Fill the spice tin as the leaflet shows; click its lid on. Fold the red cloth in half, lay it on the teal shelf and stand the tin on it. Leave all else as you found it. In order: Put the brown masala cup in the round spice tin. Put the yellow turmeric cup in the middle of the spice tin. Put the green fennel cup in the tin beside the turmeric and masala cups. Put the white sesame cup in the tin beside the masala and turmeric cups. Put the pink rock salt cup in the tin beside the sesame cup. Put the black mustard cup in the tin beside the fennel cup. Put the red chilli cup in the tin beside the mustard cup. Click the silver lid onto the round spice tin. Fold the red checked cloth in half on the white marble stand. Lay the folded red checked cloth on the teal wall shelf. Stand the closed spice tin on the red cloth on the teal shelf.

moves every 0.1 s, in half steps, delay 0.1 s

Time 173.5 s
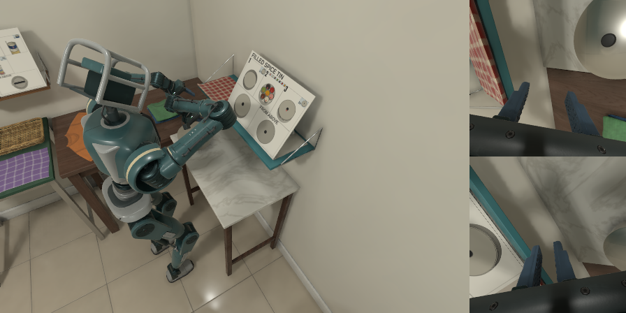C548 R473699485567569527428570501019e491640424 L440704541560573534422563503055e337678548

R537568420512540530500 L502584468514540542500
R534566419514540529500 L499584466514542542500
R535566421514540529500 L500584468512542542500
R532562426511538528500e531540411 L501580470513538540500
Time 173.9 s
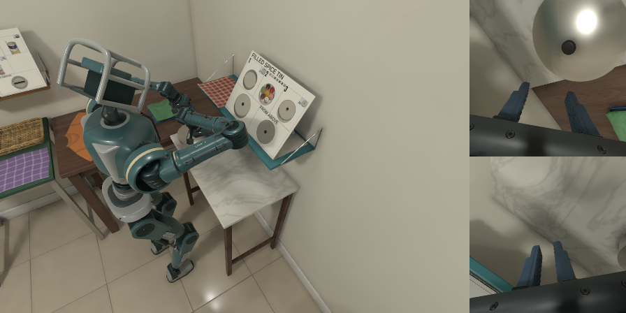C548 R481714468557581516419551530019e503651409 L440723534543586527412533535055e347684549

R530556433510536524500 L499574473513536538500
R522544446509528520500 L499560479510530530500
R515530463505518515500 L499540485507520521500e534508499
R510516480503510508500 L499522492504512511500
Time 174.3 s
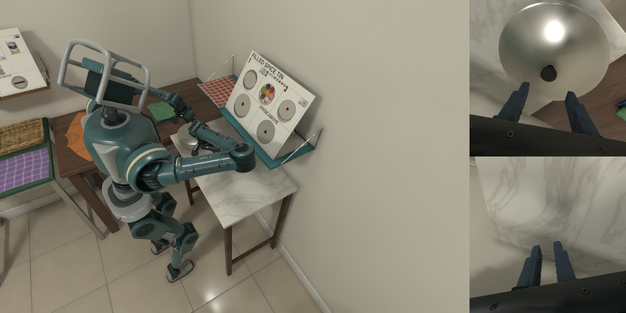C548 R487726453544589510423532555019e509660391 L440739529525593526420505559055e359690549

hold
R499502498 L498502501
hold
R500500500
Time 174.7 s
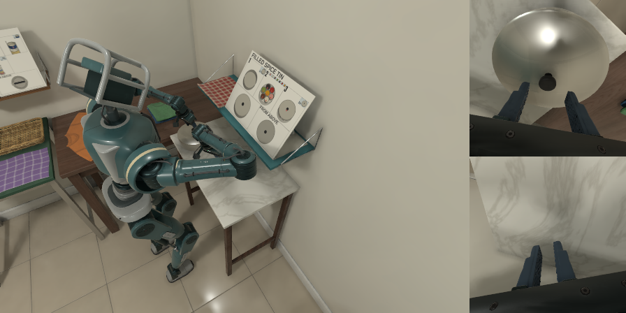C548 R488728450541591509424529558019e509661387 L440741528522594527423500564055e362690549

L502502499500500500492
L503510501
L503522503
L506534504
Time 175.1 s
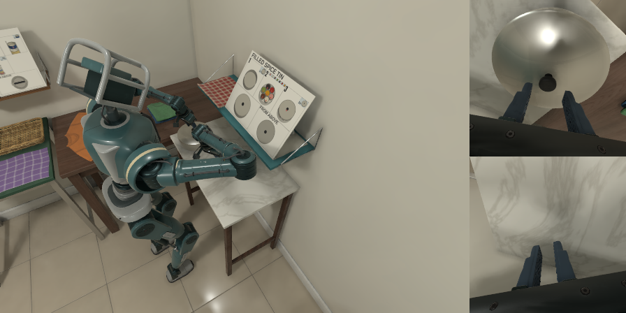C548 R488728450541591509424529558019e509661387 L441742528522594527423500564047e362690549

L506536504
L505528503
L503516501
L500508500
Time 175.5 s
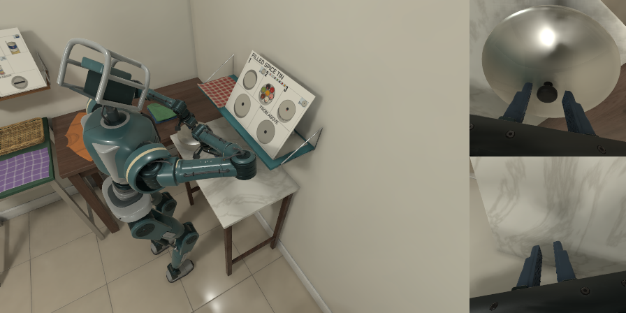C548 R488728450541591509424529558019e509661387 L442749529522594526423500564047e362693548

hold
hold
L501500502500500500460
L501500502500500500460
